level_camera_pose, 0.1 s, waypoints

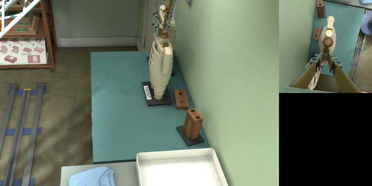R 139 684 1199, 1 100 1, -99 1 -17, 23. Base. Camera 1010, 4 66 75, 100 -7 0
R535671550501600501401501483023 B500500500

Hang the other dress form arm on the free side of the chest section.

R535671550500600500402500482034
